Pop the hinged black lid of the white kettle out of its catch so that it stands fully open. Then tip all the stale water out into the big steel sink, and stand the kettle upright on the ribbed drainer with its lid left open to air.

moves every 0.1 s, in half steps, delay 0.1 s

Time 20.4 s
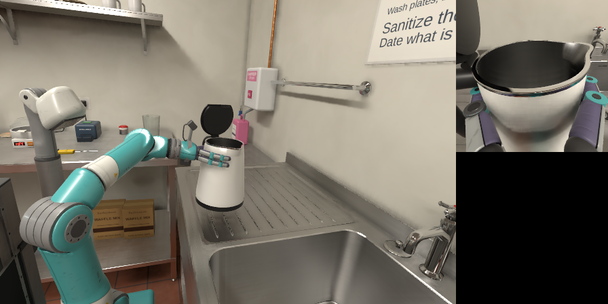C518 R497556417593517532532499405106t500434620i510565621m490567620e425568340

R553474423503504496500
R556476421
R553482425503502496500
R545484433
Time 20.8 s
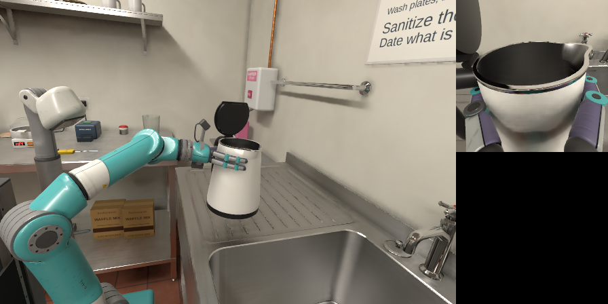C518 R509552402594515530531500405106t500433620i510565621m490567620e417570338

R539488442502504498500
R534490448
R533494453502502498500
R531496457
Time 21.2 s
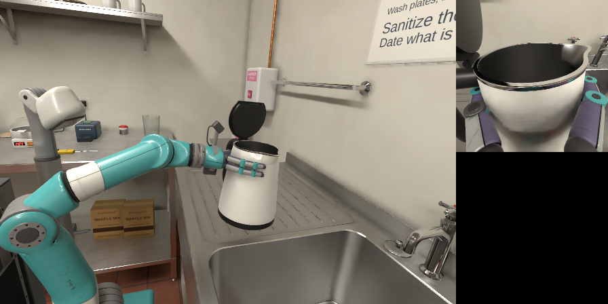C518 R517550389595514529529500404106t500433620i510565621m490567620e411570344

R528496461502502498500
R526496460
R526498460
R528500459502500498500
